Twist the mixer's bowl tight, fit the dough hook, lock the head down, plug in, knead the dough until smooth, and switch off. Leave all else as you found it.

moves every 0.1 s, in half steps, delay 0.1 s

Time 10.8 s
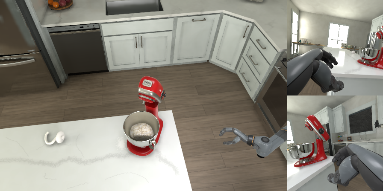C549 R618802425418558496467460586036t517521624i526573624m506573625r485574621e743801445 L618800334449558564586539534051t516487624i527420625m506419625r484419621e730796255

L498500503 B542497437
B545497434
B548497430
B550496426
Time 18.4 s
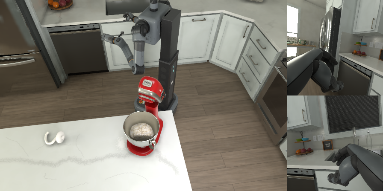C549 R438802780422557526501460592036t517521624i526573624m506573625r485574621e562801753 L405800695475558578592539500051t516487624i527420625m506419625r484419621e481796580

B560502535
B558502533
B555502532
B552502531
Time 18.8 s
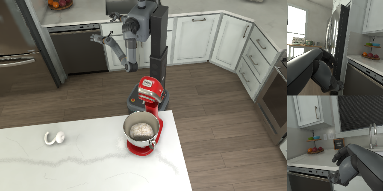C549 R402802781420557517491460591036t517521624i526573624m506573625r485574621e529801768 L379800693467558575591539510051t516487624i527420625m506419625r484419621e467796587

B550501528
B547501525
B544501525
B541501525
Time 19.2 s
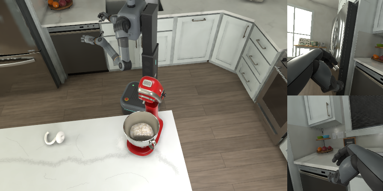C549 R373802780419557510483460590036t517521624i526573624m506573625r485574621e500801777 L358800690461558572590539518051t516487624i527420625m506419625r484419621e454796592

B538501522
B534501519
B530501517
R503500502 L502500501 B527501515
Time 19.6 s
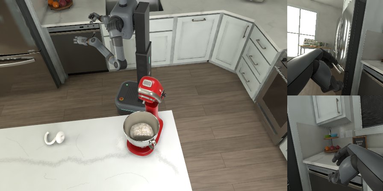C549 R351802776418557504477460589036t517521624i526573624m506573625r485574621e478801783 L342800686456558569589539524051t516487624i527420625m506419625r484419621e445796595

B524501512
B521500510
B517500508
R503498499 B513500508
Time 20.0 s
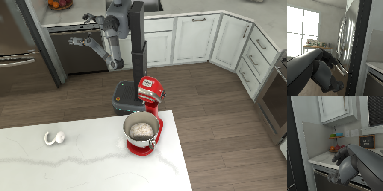C549 R337802774418557501473460588036t517521624i526573624m506573625r485574621e464801786 L331800683453558567588539528051t516487624i527420625m506419625r484419621e439796596

B509500507
B506500505
L503498499
hold
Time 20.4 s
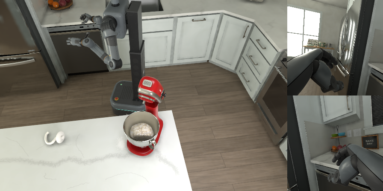C549 R332802773418557500472460587036t517521624i526573624m506573625r485574621e458801786 L327800682452558566587539529051t516487624i527420625m506419625r484419621e436796597

hold
B500500500
B501500502
B504500506
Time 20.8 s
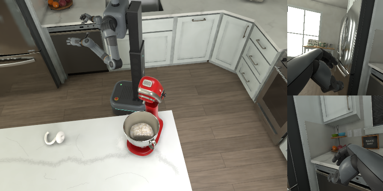C549 R332802773418557500472460587036t517521624i526573624m506573625r485574621e458801787 L327800682452558566587539529051t516487624i527420625m506419625r484419621e436796597

B507500512
B509500517
B511500522
R498500499 B514500526
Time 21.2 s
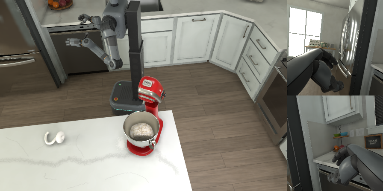C549 R327802769418557497469460586036t517521624i526573624m506573625r485574621e452801787 L325800678450558564586539532051t516487624i527420625m506419625r484419621e436796597

B517500531
L498500499 B519501535
B522501540
R499500497 B524501543
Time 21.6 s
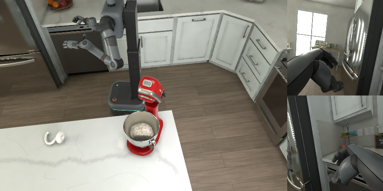C549 R313802759419557490461460583036t517521624i526573624m506573625r485574621e436801788 L320800668444558560583539540051t516487624i527420625m506419625r484419621e438796597

R499500497 B526501546
B528501551
L501500498 B530501556
B532502560
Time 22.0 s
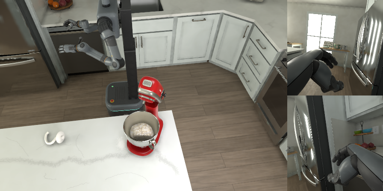C549 R294802740421557478450460577036t517521624i526573624m506573625r485574621e412801786 L314800651436558551576539551051t516487624i527420625m506419625r484419621e441796598

B534502564
R499500497 B536502567
B537502569
B539503573
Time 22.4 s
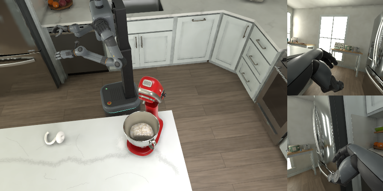C549 R273802711427557464436460566036t517521624i526573624m506573625r485574621e380801779 L310800628428558538565539565051t516487624i527420625m506419625r484419621e445796599

B540503576
B542503577
B543503578
B544504581
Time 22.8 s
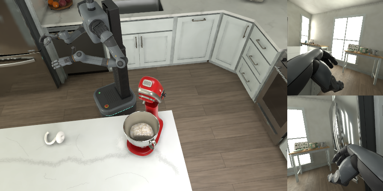C549 R256802672437557448423460550036t517521624i526573624m506573625r485574621e345801762 L311800599421558521549539578051t516487624i527420625m506419625r484419621e448796602

L501500498 B544504584
B545504584
B546504583
B547504585
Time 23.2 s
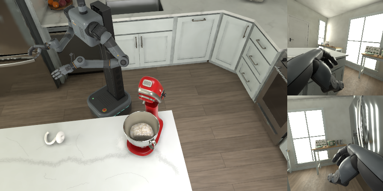C549 R248802626452557434413460529036t517521624i526573624m506573625r485574621e312801736 L319800569418558501528539588051t516487624i527420625m506419625r484419621e452796606

R501500498 B547504587
B547505587
B546505587
B546505585
